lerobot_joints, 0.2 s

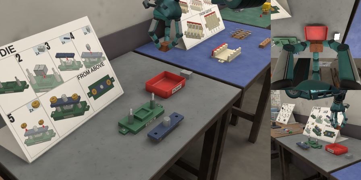R joints 15 34 64 40 -96 95, 568 -58 180, 0 0 -100, -26 -96 0, 35, tips 0 -28 153, 26 15 152, -16 10 151. Torso joints 816. Base. Camera -129 558 549, 70 -49 -52, -57 -82 0
{"j1.pos": 15.2, "j2.pos": 34.4, "j3.pos": 63.8, "j4.pos": 40.5, "j5.pos": -96.2, "j6.pos": 95.4, "grip.pos": 24, "thumb_x.pos": 0.0, "thumb_y.pos": -27.6, "thumb_z.pos": 153.0, "index_x.pos": 26.3, "index_y.pos": 15.2, "index_z.pos": 152.5, "middle_x.pos": -16.5, "middle_y.pos": 9.5, "middle_z.pos": 150.9, "t1.pos": 815.7, "forward.pos": 0.0, "left.pos": 0.0, "turn_left.pos": 0.0}

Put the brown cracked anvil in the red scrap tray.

{"j1.pos": 15.2, "j2.pos": 34.3, "j3.pos": 64.1, "j4.pos": 40.5, "j5.pos": -96.2, "j6.pos": 95.5, "grip.pos": 14, "thumb_x.pos": 0.0, "thumb_y.pos": -8.9, "thumb_z.pos": 145.1, "index_x.pos": 3.5, "index_y.pos": 2.3, "index_z.pos": 140.7, "middle_x.pos": -6.5, "middle_y.pos": 7.5, "middle_z.pos": 146.9, "t1.pos": 792.0, "forward.pos": 0.1, "left.pos": 0.0, "turn_left.pos": 0.0}
